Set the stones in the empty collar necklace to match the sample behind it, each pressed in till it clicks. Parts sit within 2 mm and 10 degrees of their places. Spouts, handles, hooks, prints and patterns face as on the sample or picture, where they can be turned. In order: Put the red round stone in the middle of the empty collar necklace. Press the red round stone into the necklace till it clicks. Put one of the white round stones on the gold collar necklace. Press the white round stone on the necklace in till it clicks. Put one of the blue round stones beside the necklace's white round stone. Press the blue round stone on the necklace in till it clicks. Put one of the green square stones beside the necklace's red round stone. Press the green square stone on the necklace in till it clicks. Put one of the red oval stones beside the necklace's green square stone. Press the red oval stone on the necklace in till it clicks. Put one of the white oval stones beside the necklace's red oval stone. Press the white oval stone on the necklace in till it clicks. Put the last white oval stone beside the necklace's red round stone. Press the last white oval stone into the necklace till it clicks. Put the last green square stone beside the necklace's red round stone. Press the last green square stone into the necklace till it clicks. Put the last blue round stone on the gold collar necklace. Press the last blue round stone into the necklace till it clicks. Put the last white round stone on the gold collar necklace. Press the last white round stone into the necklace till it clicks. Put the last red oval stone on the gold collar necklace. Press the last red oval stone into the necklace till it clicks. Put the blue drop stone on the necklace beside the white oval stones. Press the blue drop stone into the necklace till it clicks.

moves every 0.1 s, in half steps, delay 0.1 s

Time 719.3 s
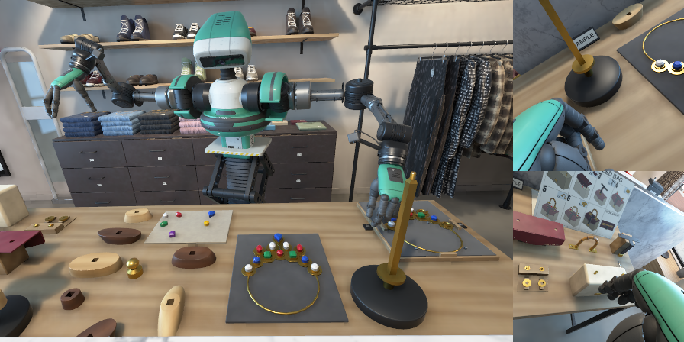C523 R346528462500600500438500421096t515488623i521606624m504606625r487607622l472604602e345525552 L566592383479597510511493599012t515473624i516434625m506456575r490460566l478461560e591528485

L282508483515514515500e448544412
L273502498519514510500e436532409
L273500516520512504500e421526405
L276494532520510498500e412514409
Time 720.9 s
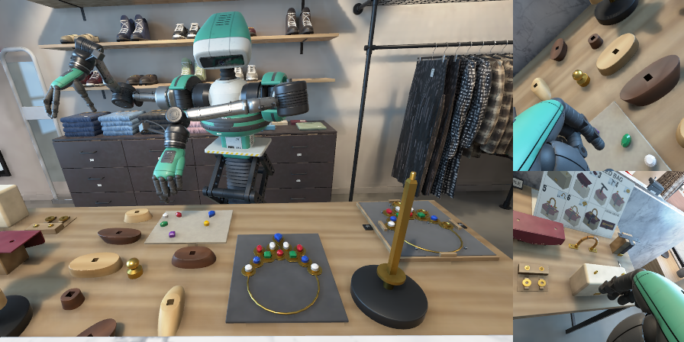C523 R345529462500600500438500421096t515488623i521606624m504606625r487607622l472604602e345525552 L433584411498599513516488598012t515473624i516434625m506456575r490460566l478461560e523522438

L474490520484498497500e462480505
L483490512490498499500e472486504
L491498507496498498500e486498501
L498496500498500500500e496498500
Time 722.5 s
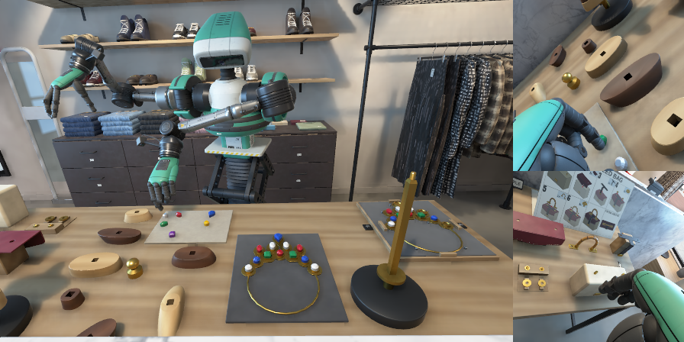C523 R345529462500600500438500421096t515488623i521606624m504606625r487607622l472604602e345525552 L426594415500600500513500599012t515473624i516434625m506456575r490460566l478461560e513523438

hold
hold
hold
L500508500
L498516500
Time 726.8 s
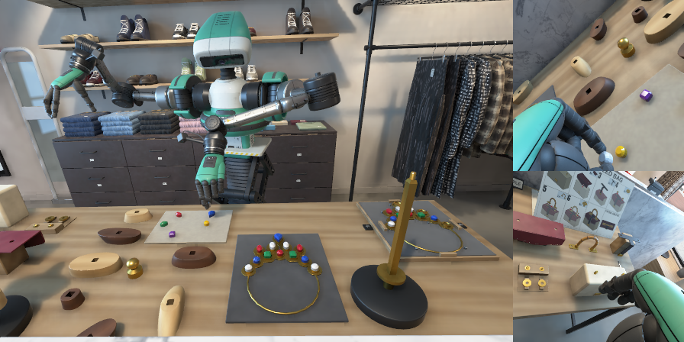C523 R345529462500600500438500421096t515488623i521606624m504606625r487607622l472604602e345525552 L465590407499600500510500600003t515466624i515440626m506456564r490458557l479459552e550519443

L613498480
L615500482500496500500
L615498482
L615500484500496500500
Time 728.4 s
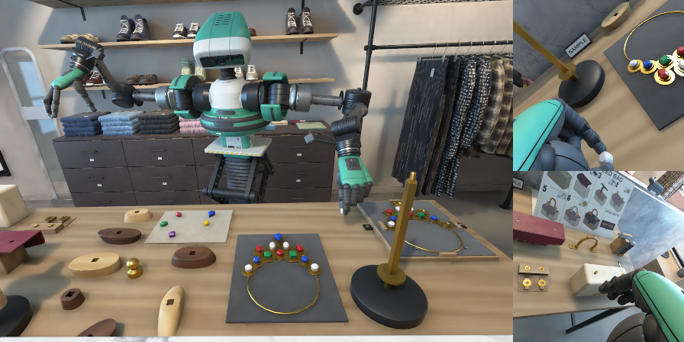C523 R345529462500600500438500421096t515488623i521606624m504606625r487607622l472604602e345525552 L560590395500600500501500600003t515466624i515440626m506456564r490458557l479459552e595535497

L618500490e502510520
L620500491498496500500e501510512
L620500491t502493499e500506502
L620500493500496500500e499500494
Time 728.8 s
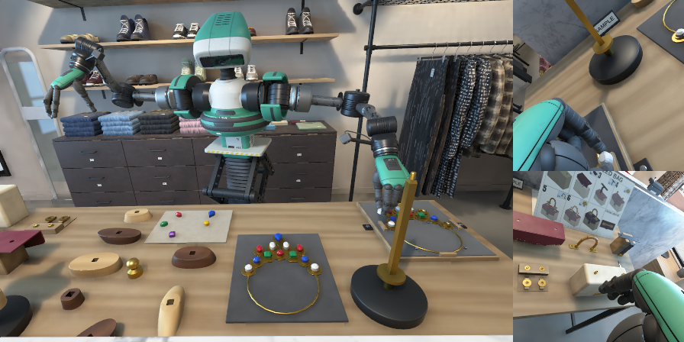C523 R345529462500600500438500421096t515488623i521606624m504606625r487607622l472604602e345525552 L584590393500600500499500600003t515466624i515440626m506456564r490458557l479459552e595537501

L618498492e497502486
L616500494500498498500
L610504494498498498500
L596514498
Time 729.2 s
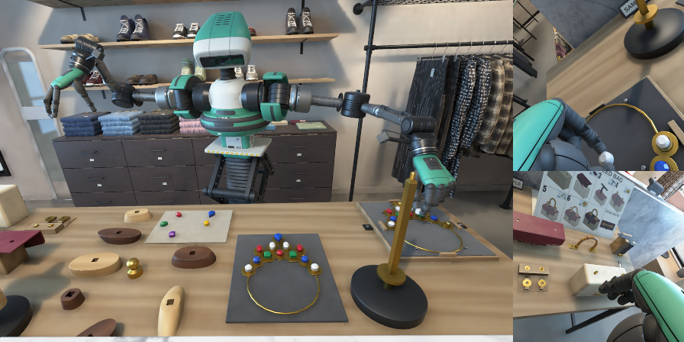C523 R345528462500600500438500421096t515488623i521606624m504606625r487607622l472604602e345525552 L608590392499600500497500600004t516466625i515440626m506456564r490458557l479459552e595537498

L574518497500498498500
L550520498500498498500
L526516498
L510510499
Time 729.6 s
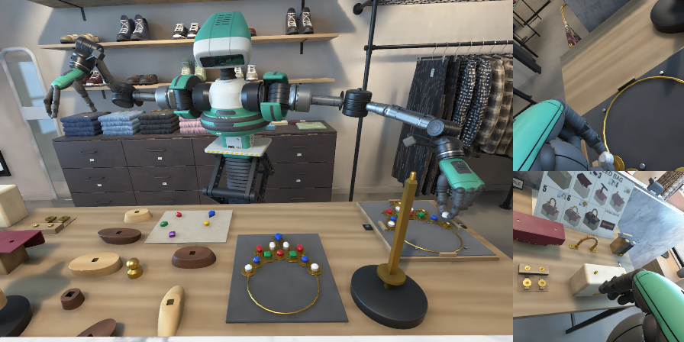C523 R346529462500600500438500421096t515488623i521606624m504606625r487607622l472604602e345525552 L624593391500600500496500600004t516466625i515440626m506456564r490458557l479459552e594535492

hold
hold
hold
hold
L500502502t500492497i501507498
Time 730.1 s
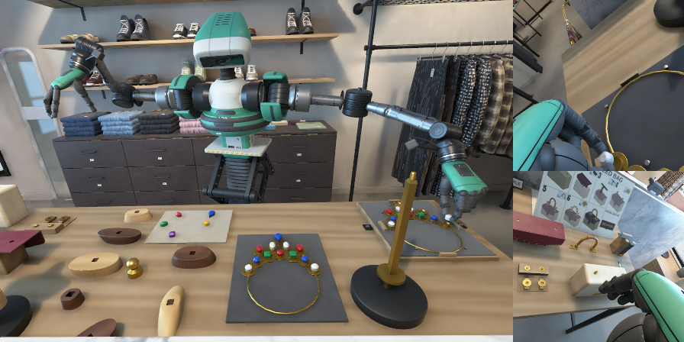C523 R345529462500600500438500421096t515488623i521606624m504606625r487607622l472604602e345525552 L625595391500600500496500600004t516466625i515440626m506456564r490458557l479459552e593534491

L502508504
L502512504
L500514502
L500514502
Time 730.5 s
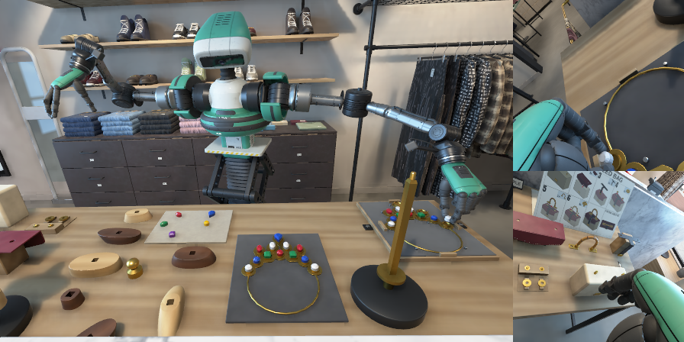C523 R345529462500600500438500421096t515488623i521606624m504606625r487607622l472604602e345525552 L625596392500600500496500600003t515466624i515440626m506456564r490458557l479459552e593535492

L500514500
L500510500
L500506500t501494499i501505499
Lt500498500i500502500
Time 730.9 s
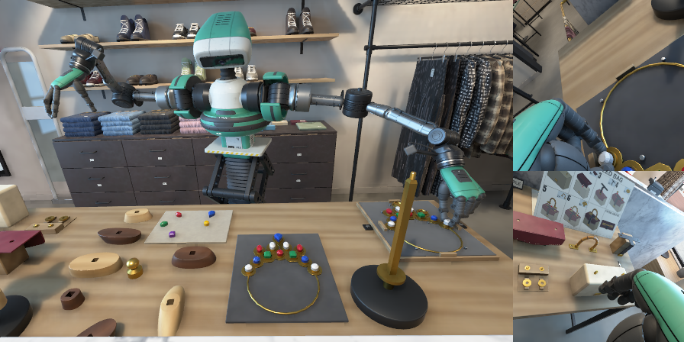C523 R345529462500600500438500421096t515488623i521606624m504606625r487607622l472604602e345525552 L625599392500600500496500600003t515466624i515440626m506456564r490458557l479459552e593534491

Lt500501500i500499500
L500500500t500501500
Lt500502499i500498499
Lt500502500i499498500
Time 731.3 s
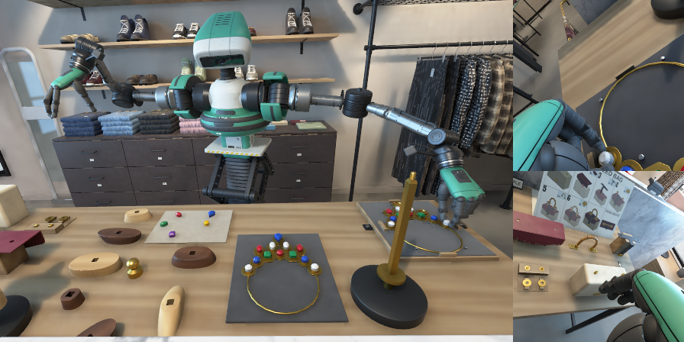C523 R345529462500600500438500421096t515488623i521606624m504606625r487607622l472604602e345525552 L625599392500600500496500600006t515468625i516438626m506456564r490458557l479459552e593534491

Lt500503500i499497500
Lt500502500m500500502r500500502l500500502
Ll500500503
Lm500501507r500501506l500501503
Ll500500503
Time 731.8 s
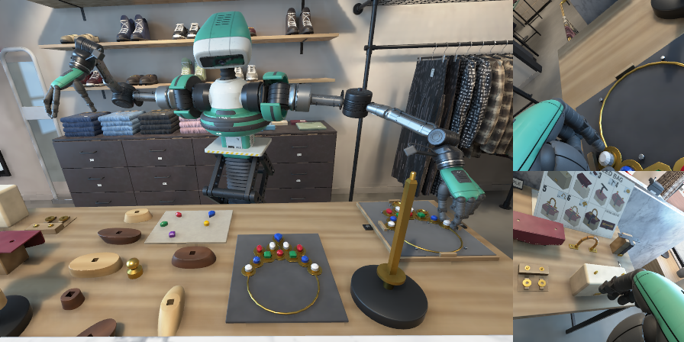C523 R345529462500600500438500421096t515488623i521606624m504606625r487607622l472604602e345525552 L625599392500600500496500600010t515470624i515435626m506456566r490458559l478459554e593534491

Li500501499m500499504r500500504l500500502
Lm500500502r500500502l500500502
Lm500500502r500500502
Lm500500503l500500501
Ll500500501
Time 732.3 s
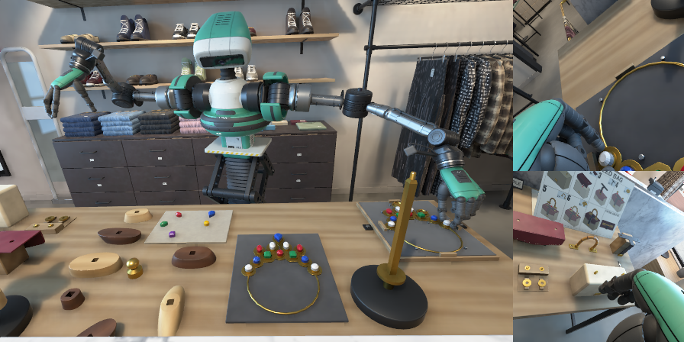C523 R345529462500600500438500421096t515488623i521606624m504606625r487607622l472604602e345525552 L625599392500600500496500600009t515470624i515436625m506457573r490459565l478460558e593534491

L500490500m500500502r500501501
L500482502t500498500i500502500l501501502
L498480502t500496500i501504500
L498484500l501501501
L498490498t499496500i500504500
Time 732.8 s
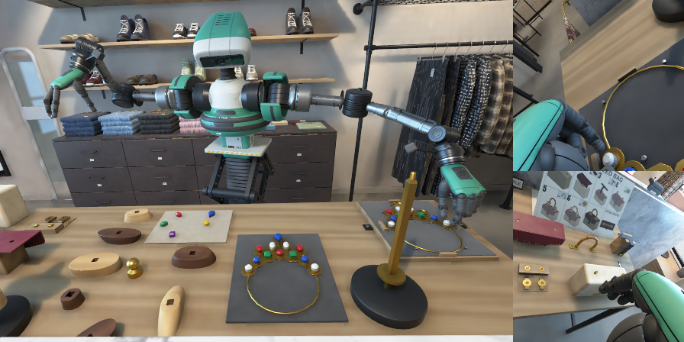C523 R345529462500600500438500421096t515488623i521606624m504606625r487607622l472604602e345525552 L625597392500600500496500600007t515469624i515437625m506457574r490460566l479460559e593535492

Lt500497500i500504500
L498500500t500497500i500504500
L498502500t500499500i500501500
L500508502t500493498i501507498m500500498r500499499l500500499
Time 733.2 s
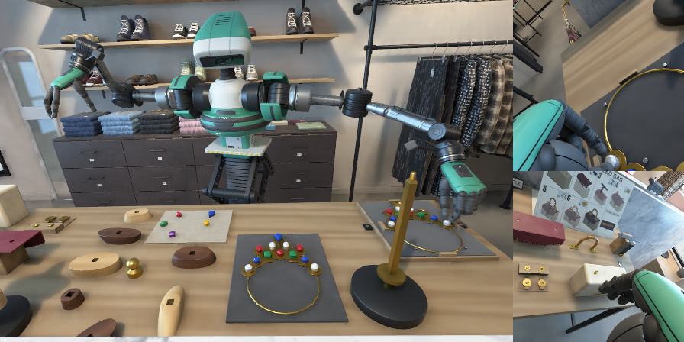C523 R345529462500600500438500421096t515488623i521606624m504606625r487607622l472604602e345525552 L625596392500600500496500600000t515465624i516442625m506457574r490460566l479461560e593534492

L500516502t499500500i500501500m500499500r500499500l500501500
L502520502500498500500t501494498i501507498m500500499r500500499l500500499
L502522502500496500500t501492497i501508497m500500497r500500497l500500497
L506528503t501496499i501503499l501500497
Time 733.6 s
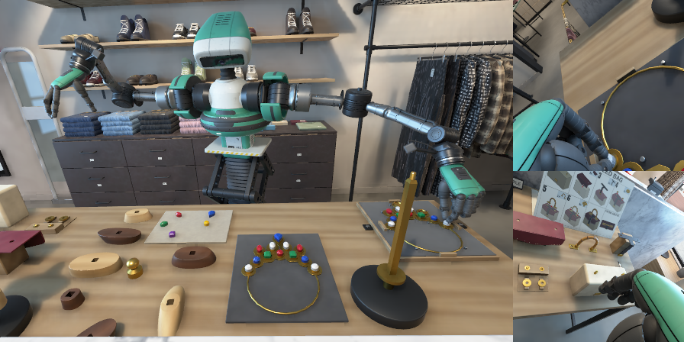C523 R345529462500600500438500421096t515488623i521606624m504606625r487607622l472604602e345525552 L625598392500600499495501600000t515461623i517447624m506456574r490459566l479461559e593534492

L508532505m500500497r500500497l501500497
L507534505m500500497r500499498l500499498
L504534504
L503534506i500502499
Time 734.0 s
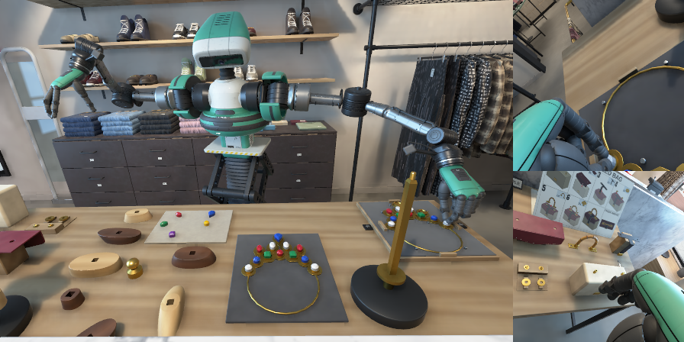C523 R345529462500600499438500421096t515488623i521606624m504606625r487607622l472604602e345525552 L625598391500600498494502600000t515461623i517447624m506456570r490460562l479461556e593534491

L503532508
hold
L507532509
L507532507
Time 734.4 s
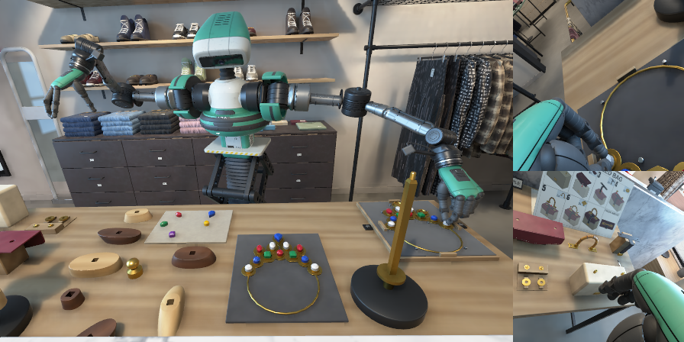C523 R345529462500600499438500421096t515488623i521606624m504606625r487607622l472604602e345525552 L625599392501600498494502600000t514461623i517445624m506456568r490459561l479460555e593534491

L507532505m500500501l500500501
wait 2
L507522505
L507510505
L506488503
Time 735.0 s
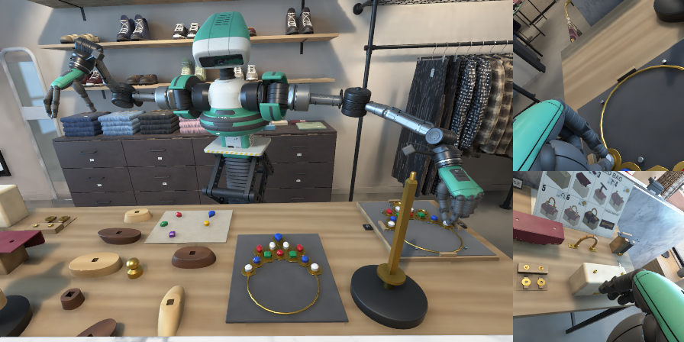C523 R345529462500600499438500421096t515488623i521606624m504606625r487607622l472604602e345525552 L625598392501600498494502600000t515460623i517445624m506456569r490459561l478460556e593534491

L504466504t500498499i500503499
L496454502t499500500i500501500
L484458503500498500500t499506501i499493501m500500502r500500502l500500501
L462476501500494500500t500513501i499487501l500500502
